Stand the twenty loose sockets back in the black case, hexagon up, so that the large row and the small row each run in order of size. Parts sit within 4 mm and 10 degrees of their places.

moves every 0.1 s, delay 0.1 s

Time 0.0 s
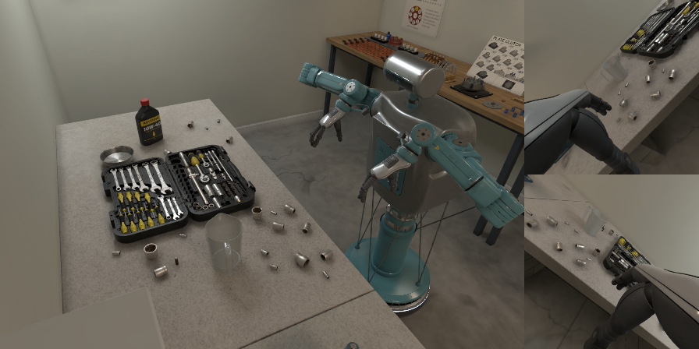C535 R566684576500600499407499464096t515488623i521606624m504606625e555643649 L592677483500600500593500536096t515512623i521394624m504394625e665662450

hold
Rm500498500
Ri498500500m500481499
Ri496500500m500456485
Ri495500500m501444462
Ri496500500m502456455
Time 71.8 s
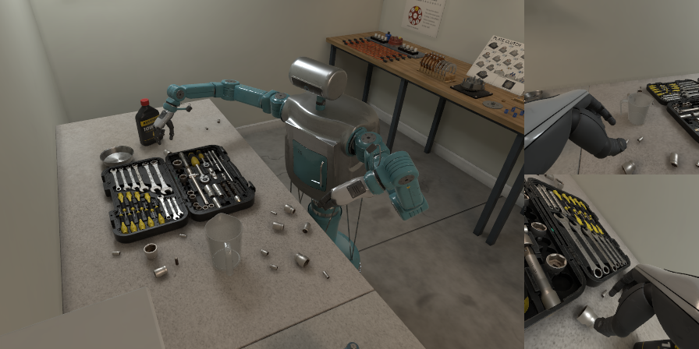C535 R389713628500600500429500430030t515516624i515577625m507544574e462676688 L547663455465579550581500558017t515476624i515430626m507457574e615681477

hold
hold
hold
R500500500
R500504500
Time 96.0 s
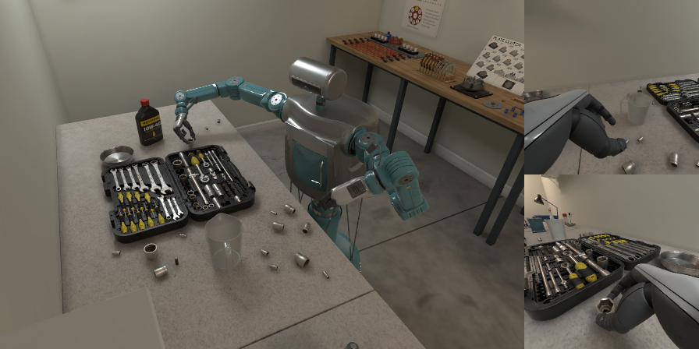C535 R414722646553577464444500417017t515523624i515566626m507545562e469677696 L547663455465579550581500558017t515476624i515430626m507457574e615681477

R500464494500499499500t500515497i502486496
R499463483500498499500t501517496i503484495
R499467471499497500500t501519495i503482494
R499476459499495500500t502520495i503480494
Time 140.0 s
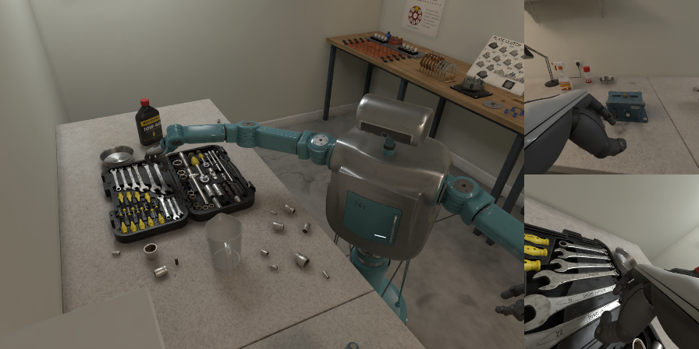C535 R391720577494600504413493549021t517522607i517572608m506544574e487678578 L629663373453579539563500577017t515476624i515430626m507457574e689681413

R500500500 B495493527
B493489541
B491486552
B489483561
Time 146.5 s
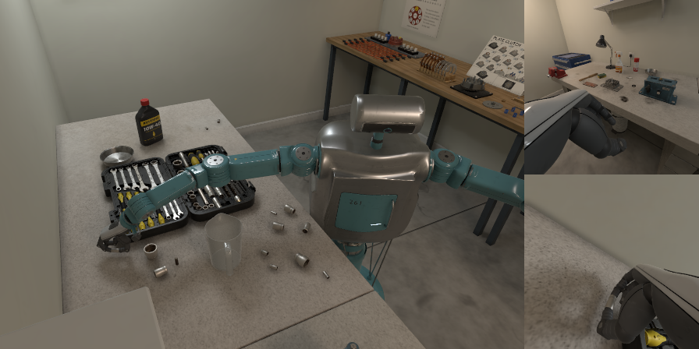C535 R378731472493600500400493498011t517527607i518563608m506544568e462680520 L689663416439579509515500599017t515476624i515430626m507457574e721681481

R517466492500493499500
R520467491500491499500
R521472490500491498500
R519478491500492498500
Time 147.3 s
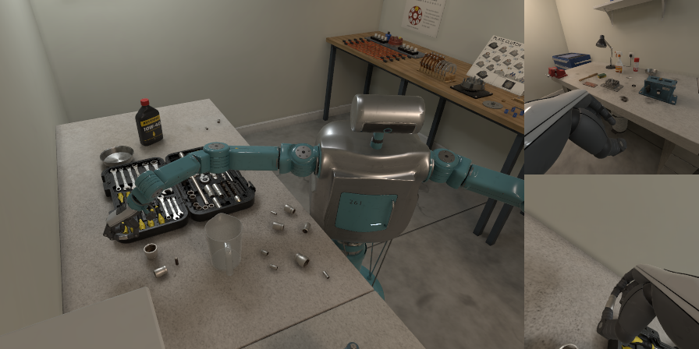C535 R391712466496600499402495480011t517527607i518563608m506544568e461674529 L689663416439579509515500599017t515476624i515430626m507457574e721681481

hold
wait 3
R500501499
hold
hold
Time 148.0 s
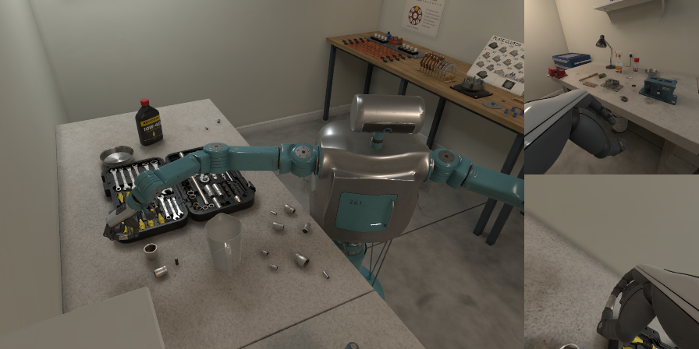C535 R391712466496600499402496480011t517527607i518563608m506544568e461675529 L689663416439579509515500599017t515476624i515430626m507457574e721681481

hold
B498504500
B493513500
B488521500
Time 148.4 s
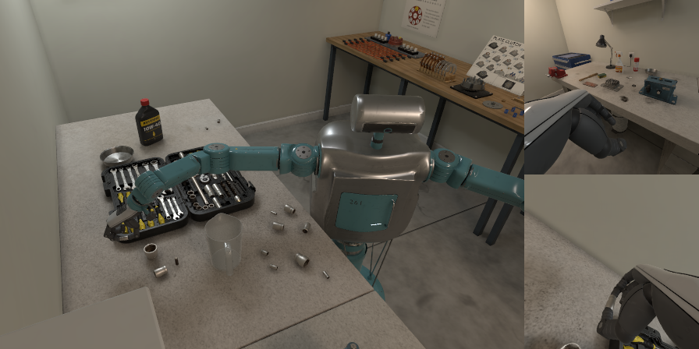C535 R393713466496600499402496480011t517527607i518563608m506544568e464675530 L691663417440579509515500599017t515476624i515430626m507457574e723681482

B488521500
B493512500
B498504495
B498501485
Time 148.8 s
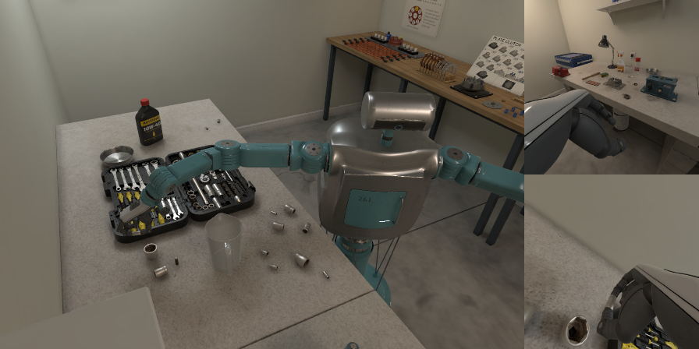C535 R399712471496600499402496480011t517527607i518563608m506544568e470675534 L698663420439579509515500599017t515476624i515430626m507457574e729681485

B496503474
B493505463
B490507453
B488509444
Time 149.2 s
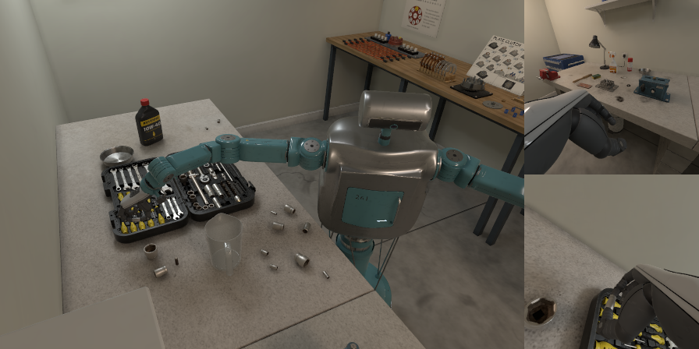C535 R393712496496600500401496491011t517527607i518563608m506544568e471675551 L684663414441579516526500597017t515476624i515430626m507457574e723681475

B487510437
B487511431
B486512427
B485512424
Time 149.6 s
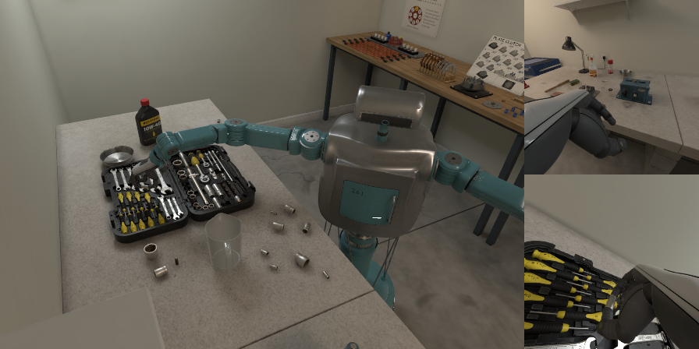C535 R391712547496600500401496512011t517527607i518563608m506544568e478675585 L658663406446579528545500589017t515476624i515430626m507457574e709681458

B485512423
B485512424
B485512426
B486511430
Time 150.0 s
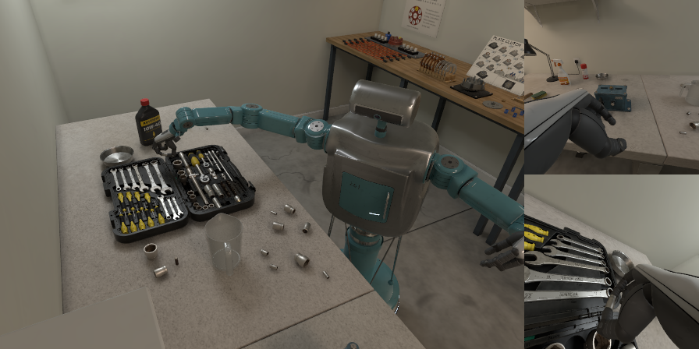C535 R401712604496600501406496535011t517527607i518563608m506544568e494675620 L628663404454579540565500576017t515476624i515430626m507457574e689681443

B488510436
R500500499 B489509444
B490508452
B492506461
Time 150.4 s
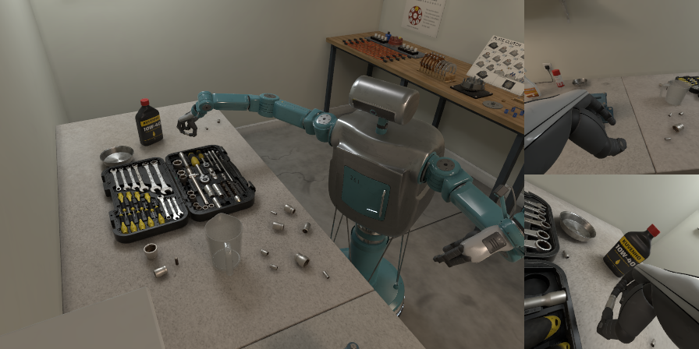C535 R418712645496600502414496551011t517527607i518563608m506544568e512675644 L606663408461579548577500563017t515476624i515430626m507457574e672681435

B495504472
B497502483
hold
hold
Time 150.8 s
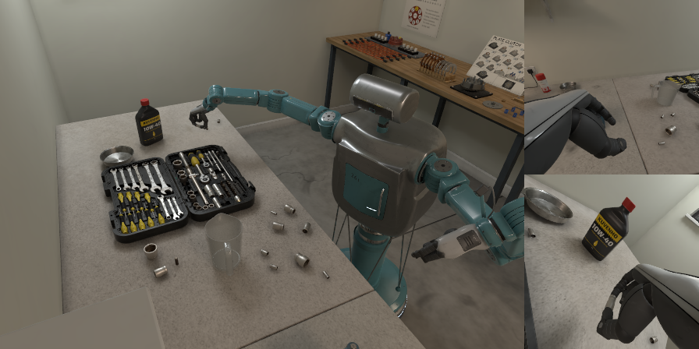C535 R425712657496600502417496556011t517527607i518563608m506544568e519675651 L598663410464579550581500559017t515476624i515430626m507457574e666681433

hold
hold
hold
R500501500
R501508501
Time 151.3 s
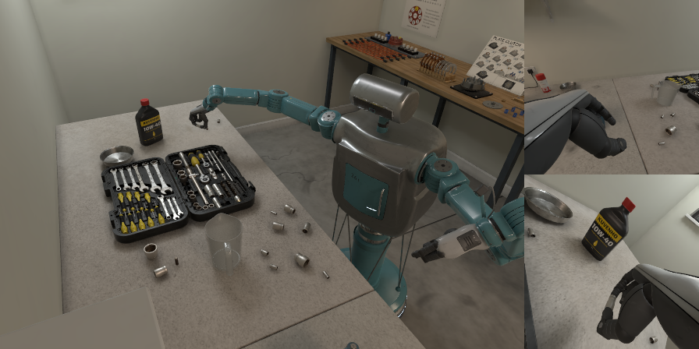C535 R424712657496600502417496556011t517527607i518563608m506544568e519675651 L598663410464579550581500559017t515476624i515430626m507457574e666681433

R501517503
R501527504500501500500
R501532504
R502532504
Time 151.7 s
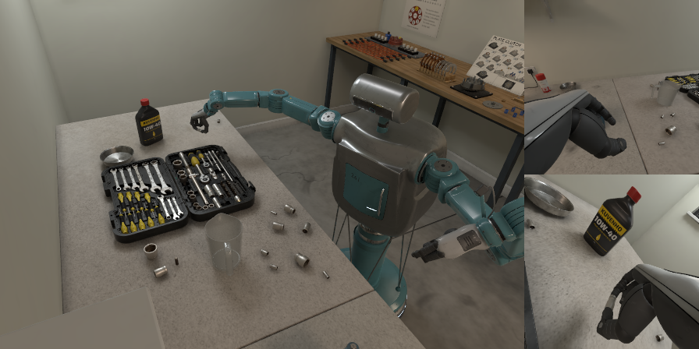C535 R425722658497600502417496556011t517527607i518563608m506544568e520675652 L598663410464579550581500559017t515476624i515430626m507457574e666681433

R502528503
R501522502
R500518501
R500513501
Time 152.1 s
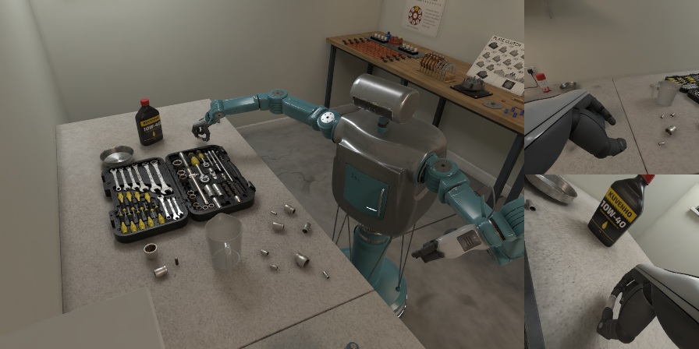C535 R425732659497600502417496556011t517527607i518563608m506544568e520676652 L598663410464579550581500559017t515476624i515430626m507457574e666681433

R500510500
R500507500
R500506500
R500505500
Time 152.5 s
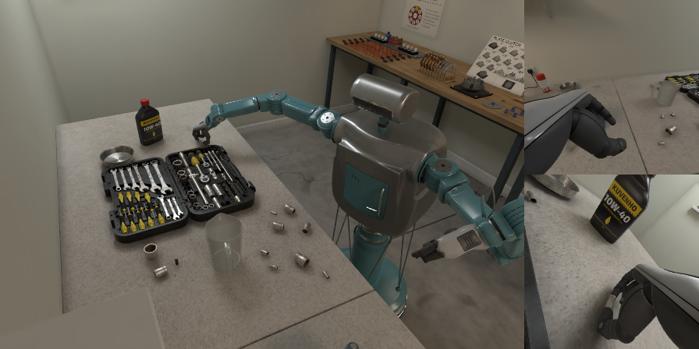C535 R425736659497600502417496556011t517527607i518563608m506544568e519676651 L598663410464579550581500559017t515476624i515430626m507457574e666681433

R500504500
hold
hold
Ri500498499
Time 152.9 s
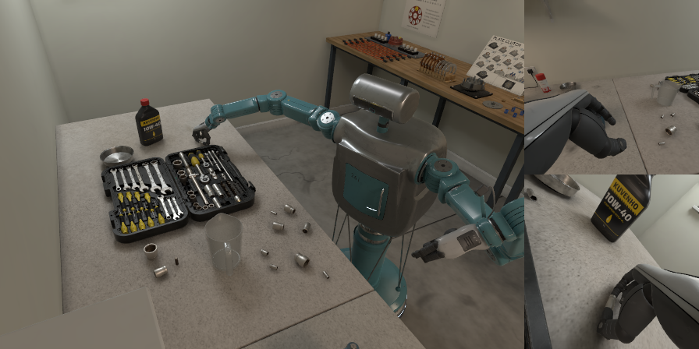C535 R425737659497600502417496556011t517527607i518563608m506544568e519677651 L598663410464579550581500559017t515476624i515430626m507457574e666681433

Rt500500499i500499500
Rt500499500i500501500
Rt500498500i500501500
Rt500498500i500502500
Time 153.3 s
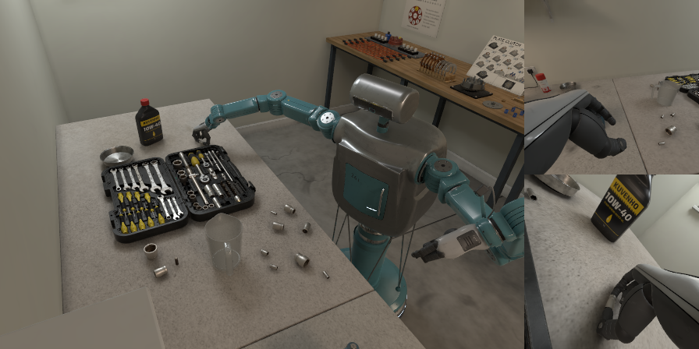C535 R425737659497600502417496556012t517527607i518564608m506544568e519677651 L598663410464579550581500559017t515476624i515430626m507457574e666681433

Rt500497500i500503500
Rt499493501i499507499m500500501
Rt497488501i498512499m500500504
Rt497488501m500500505
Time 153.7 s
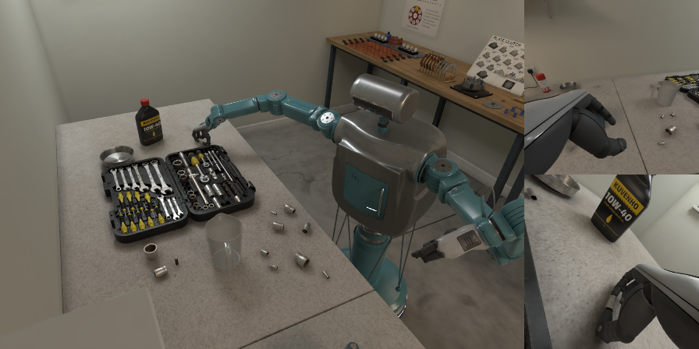C535 R425737659497600502417496556021t516521607i517570608m506544569e519677651 L598663410464579550581500559017t515476624i515430626m507457574e666681433

Rt497490500i499506500m500500505
Rt500493499
Rt501495499
Rt502497499m500500501
Rt502498499
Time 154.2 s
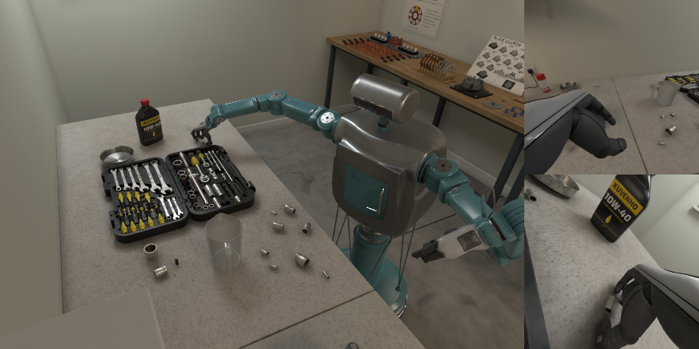C535 R425736659497600502417496556032t514513608i516576608m506543574e519677651 L598663410464579550581500559017t515476624i515430626m507457574e666681433

Rt503499498
hold
R500497499501500500500t503500498
R499487499501499500500
R499478500502496500500t500501499
R500473500503493499500t499503499
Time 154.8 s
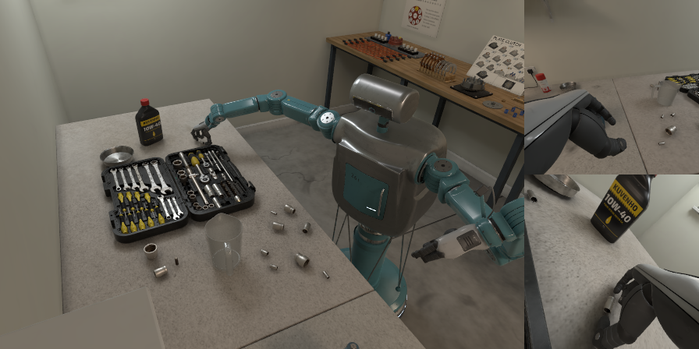C535 R425733659497600503417496555031t517514607i516576608m506543574e520676652 L598663410464579550581500559017t515476624i515430626m507457574e666681433

R499476499505489498500t500506499i501494500
R499485499507485497500t500511499i501490500
R499493499508483497500t500502500i500498500
R499496499509483497500t500502499i500499499m500500497
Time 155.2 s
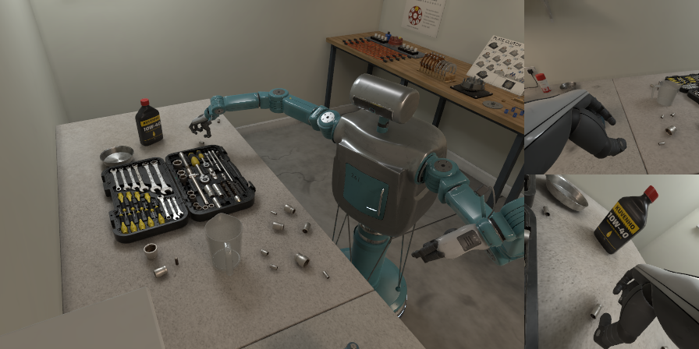C535 R425725659499599511408495539020t517522606i517570608m506543574e521674653 L598663410464579550581500559017t515476624i515430626m507457574e666681433

R499497498509484498500t501500500i500497500m499500500
R499498498508484498500t500502500m500500501
R500498499508483499500t500504500m500500502
R500498500508483499500t500504500
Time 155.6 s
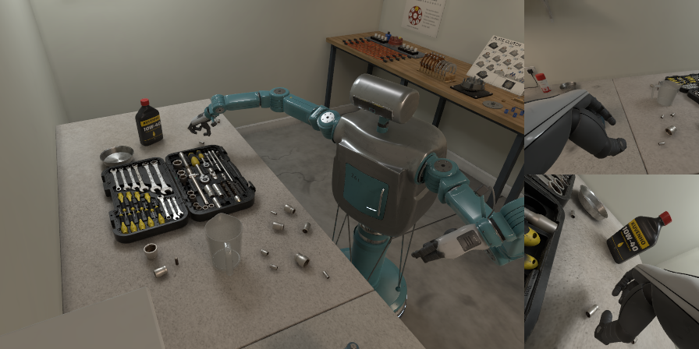C535 R425723659498597523401494515018t517523606i517567608m506543574e522673654 L598663410464579550581500559017t515476624i515430626m507457574e666681433

R500498499509483500500t500504500
R500498499509483501500t500499500i500499500
R500498499508483501500t500500499i500497499m500500498
R501498499508483501500t500499500i500499500m500501500
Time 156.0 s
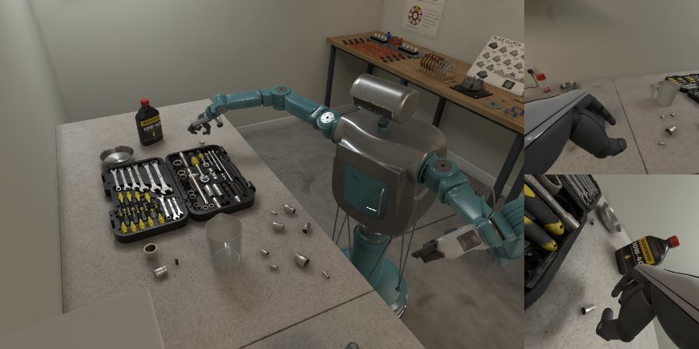C535 R424722659490593534401494490014t517526606i517566608m506543574e524671656 L598663410464579550581500559017t515476624i515430626m507457574e666681433

R501498500508484502500t500502500i500498499m500500499
R501498499508484503500i500501500m500500501
R500498500508483503500t501502500e509499506
R500498499508483503500
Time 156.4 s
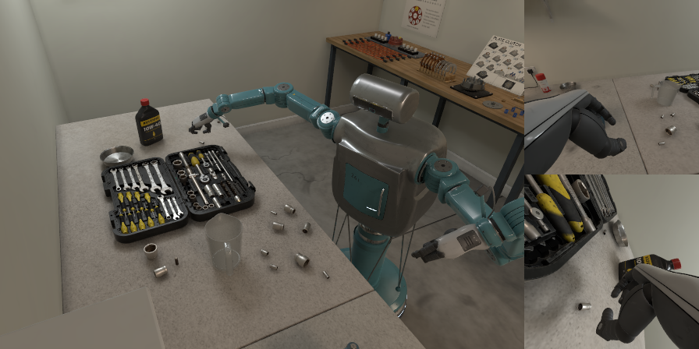C535 R424721659478588542406493465012t517527606i518565607m506543574e527670658 L598663410464579550581500559017t515476624i515430626m507457574e666681433

R501497500507483504500
R501498500507483504500
R501498500507483505500
R501498500507483505500
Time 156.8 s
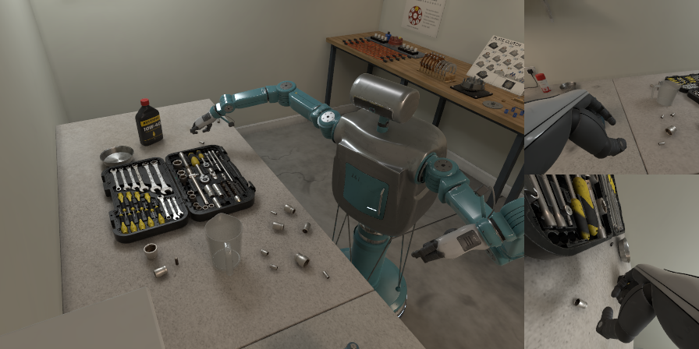C535 R424720659463582543418493443012t518528606i518566607m506543574e531668660 L598663410464579550581500559017t515476624i515430626m507457574e666681433

R501498501506484505500
R501498501506485506500
R501499501505486505500
R501499500504488504500
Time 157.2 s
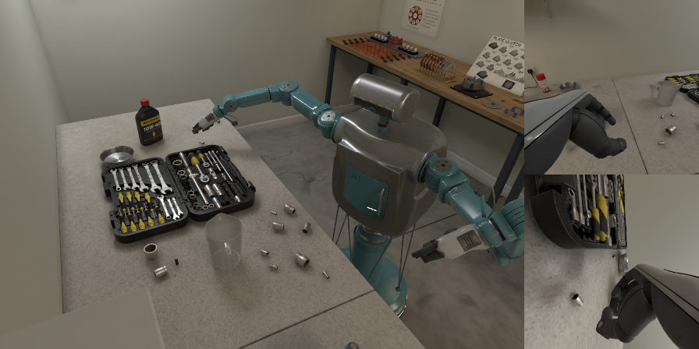C535 R424719659447575540434493425012t518528606i518566607m506543574e534670662 L598663410464579550581500559017t515476624i515430626m507457574e666681433

R500499500503491503500
R500499500502493503500
R500499500501496502500
R500500501
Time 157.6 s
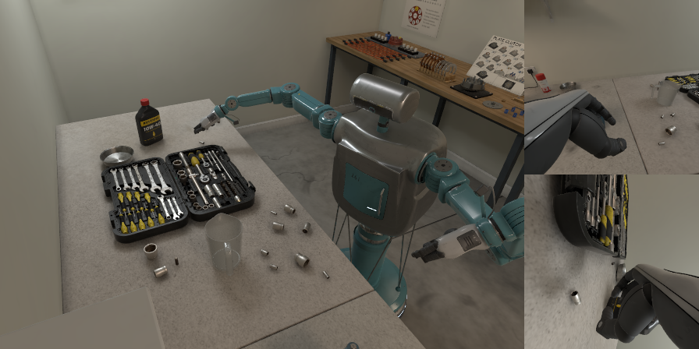C535 R424719659439571535444493417012t518528606i518566607m506543574e535673663 L598663410464579550581500559017t515476624i515430626m507457574e666681433

hold
hold
hold
R501508500t500499500i500501500
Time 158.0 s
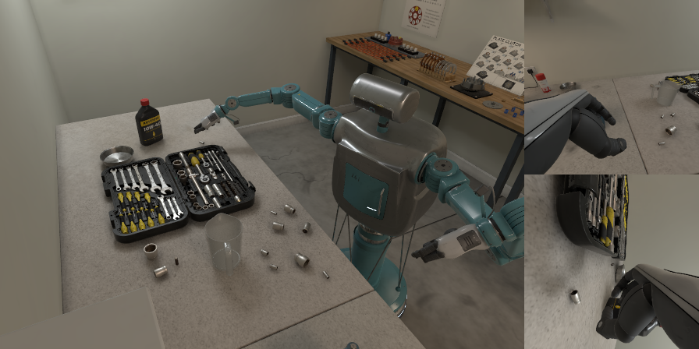C535 R423719659438570535444493417012t518528606i518566607m506543574e535673663 L598663410464579550581500559017t515476624i515430626m507457574e666681433

R503517499500499500500
R503524499
R502525500
R502522500
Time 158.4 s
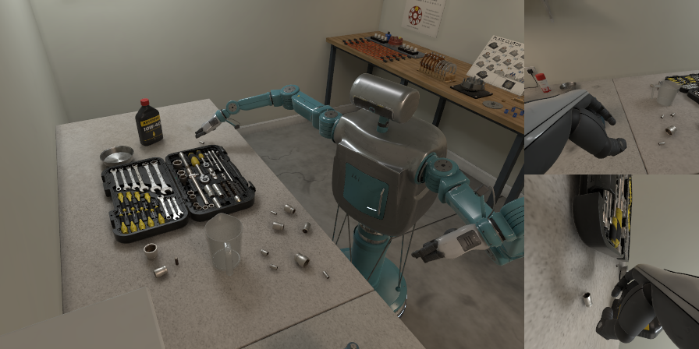C535 R425727659438570535445493417013t518527606i518567607m506543574e535676663 L598663410464579550581500559017t515476624i515430626m507457574e666681433

R501518499
R500514499
R500511500
R500508500
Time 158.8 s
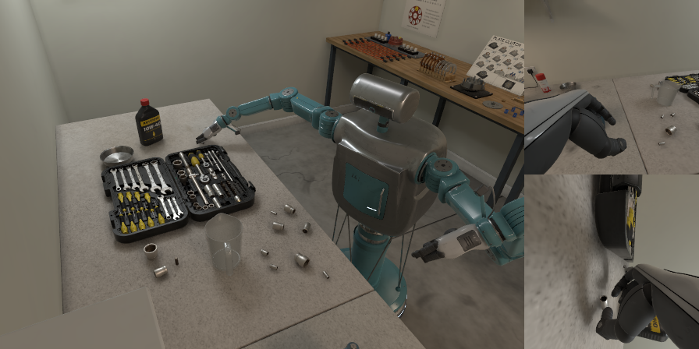C535 R425734659438570535445493417013t518527606i518567607m506543574e534678663 L598663410464579550581500559017t515476624i515430626m507457574e666681433

R500506500
R500504500
R500504501
hold
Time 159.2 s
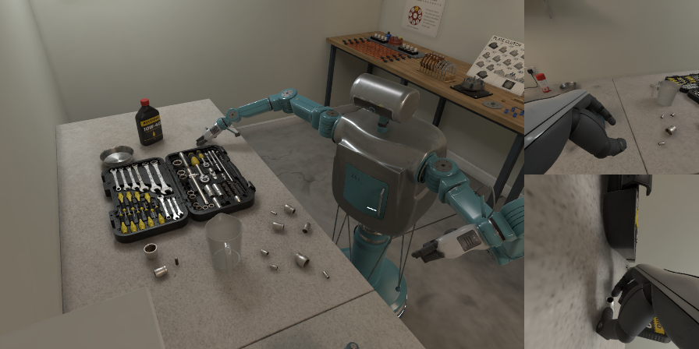C535 R425736659438570535445493417013t517527606i518567607m506543574e533679662 L598663410464579550581500559017t515476624i515430626m507457574e666681433

Rt500500501
hold
Rt500504501i500495500
Rt501504501
hold
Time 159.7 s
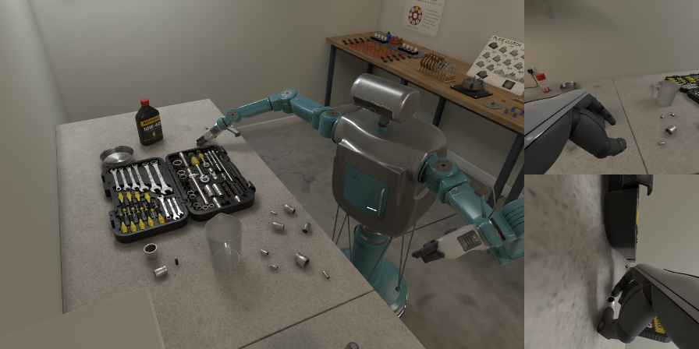C535 R425736659438570535445493417009t516530606i518564608m506543574e533679662 L598663410464579550581500559017t515476624i515430626m507457574e666681433

Ri501495500
Rt501502500i500495500
Rt501502500
R500501499t501503500i500495500
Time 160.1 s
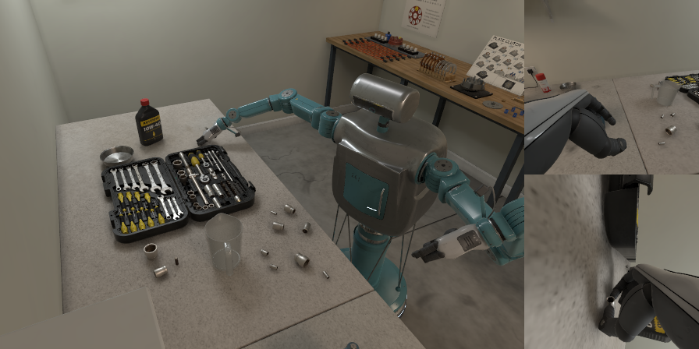C535 R425736659438570535445493417004t516532606i518559608m506543574e533679662 L598663410464579550581500559017t515476624i515430626m507457574e666681433

Rt501501500i500499500
Rt502501499i501498499m500500499
Rm500500497
Rt502502499i501496498
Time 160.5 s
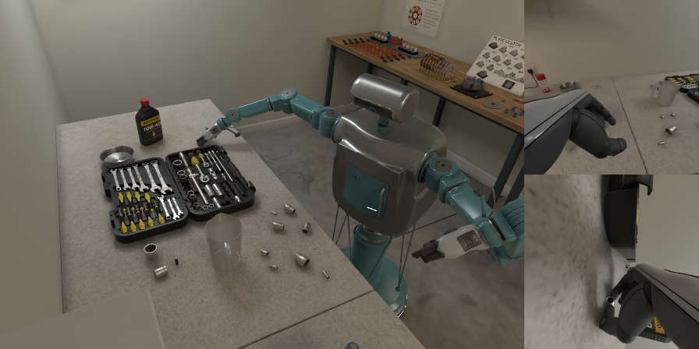C535 R425736659438570535445493417003t517533606i519558608m506544573e533679662 L598663410464579550581500559017t515476624i515430626m507457574e666681433

Rt501502500m500500497
Rm500500497
hold
Rm500500497
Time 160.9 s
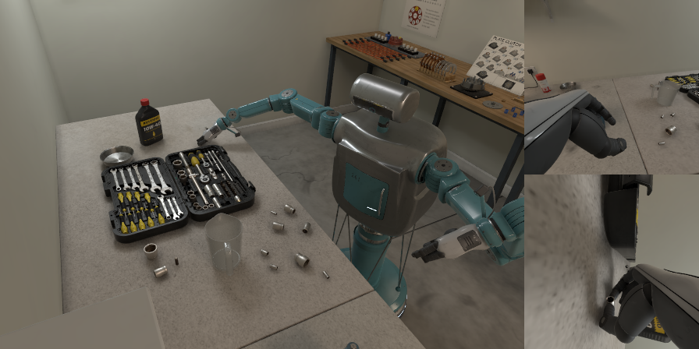C535 R425736659438570535445493417002t517533606i519558608m506544569e533679662 L598663410464579550581500559017t515476624i515430626m507457574e666681433

hold
R500500500
R500499500
R500496500500500499500
R500493500t500501499i500497498
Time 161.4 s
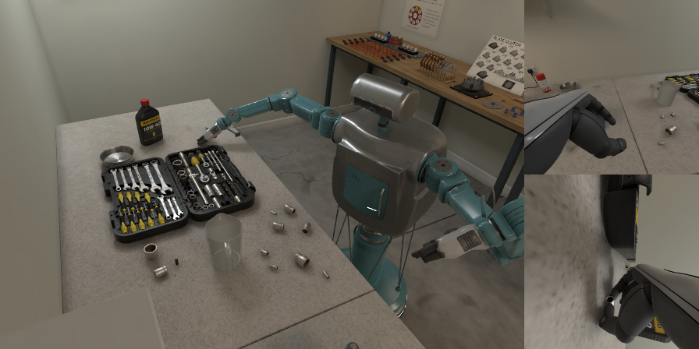C535 R425735659438571535445493417002t518533606i519558608m506544567e534679662 L598663410464579550581500559017t515476624i515430626m507457574e666681433

R500490499i500497499
R500487500499501499500
R499483500498503498500
R499481500497506496500
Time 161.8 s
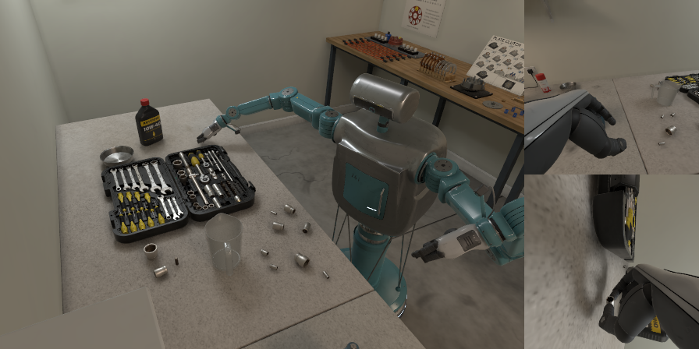C535 R425731659440572535444493417002t518533606i518558608m506544567e534676663 L598663410464579550581500559017t515476624i515430626m507457574e666681433

R499484499494509493500
R498490499492512491500
R498496500491513491500
R498499500491513491500
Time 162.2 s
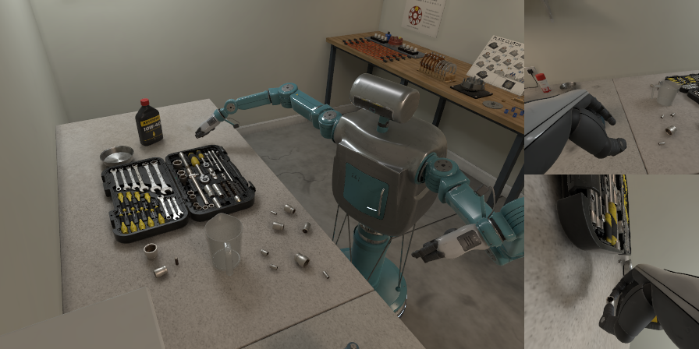C535 R425725658453581536432493427002t518533606i518558608m506544567e531671661 L598663410464579550581500559017t515476624i515430626m507457574e666681433

R498499500490513491500
R498499500489514491500
R498500500489514492500
R498500500489513493500
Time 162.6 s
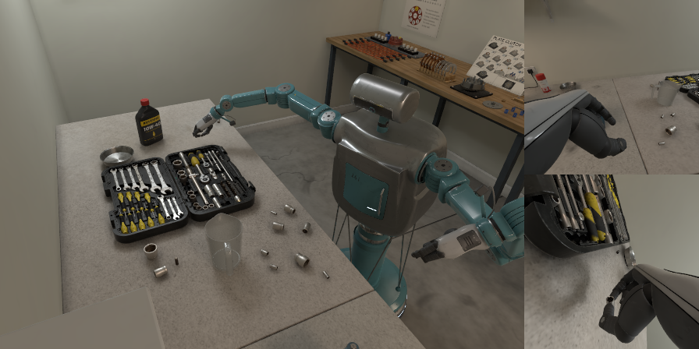C535 R425725658471591530419493442002t518533606i518558608m506544567e527672658 L598663410464579550581500559017t515476624i515430626m507457574e666681433

R498500500489513494500
R498500501488513494500
R498500501488513494500
R498500501488513495500
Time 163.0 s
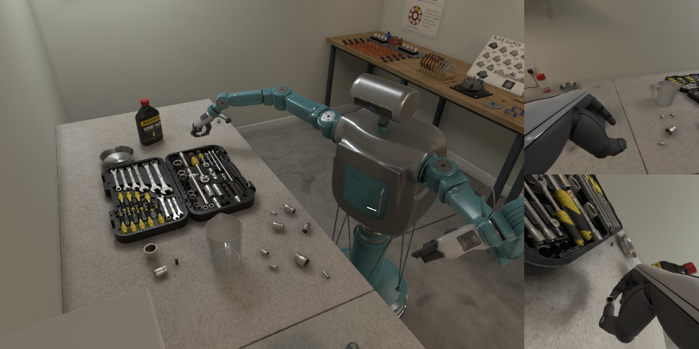C535 R424726658485597519409493460002t518533606i518558608m506544567e523674655 L598663410464579550581500559017t515476624i515430626m507457574e666681433

R499501501488513495500
R499501501487513496500
R499500501487513497500
R499500502487513498500
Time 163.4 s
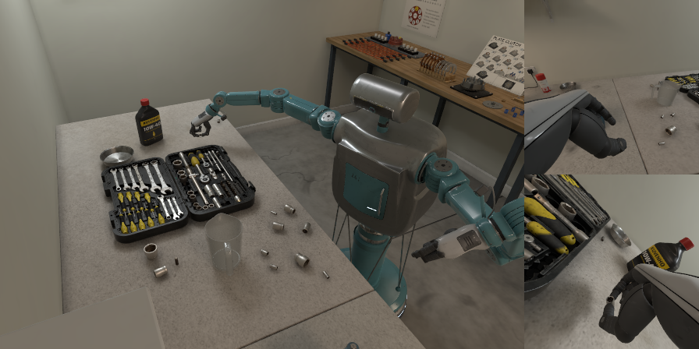C535 R424726658494600503402494480002t518533606i518558608m506544567e521675653 L598663410464579550581500559017t515476624i515430626m507457574e666681433

R499501502487513498500
R500502502487513498500
R500502502487512499500
R500501502486513500500
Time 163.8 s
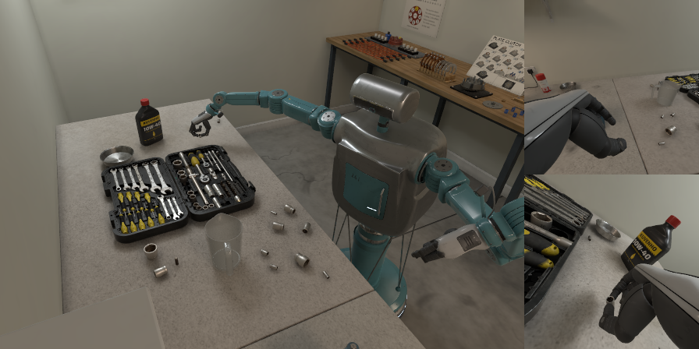C535 R424727658495599485400495499002t518533606i518558608m506544567e520676652 L598663410464579550581500559017t515476624i515430626m507457574e666681433

R500501502486513501500
R501501502487513501500
R501501502487513502500
R501501502487513502500
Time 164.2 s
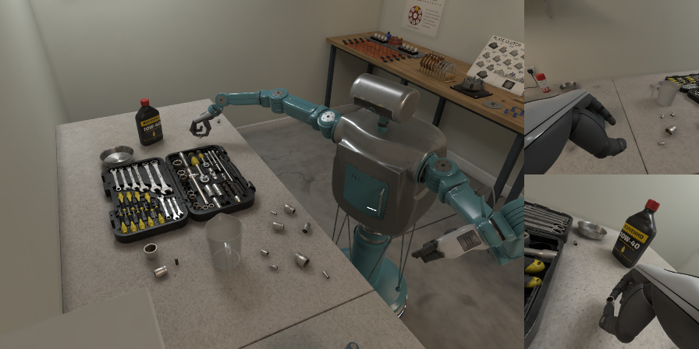C535 R424727658490594467402496519002t518533606i518558608m506544567e522675654 L598663410464579550581500559017t515476624i515430626m507457574e666681433

R501502501487512503500
R501502501487512504500
R501502501487513504500
R501502501487513505500
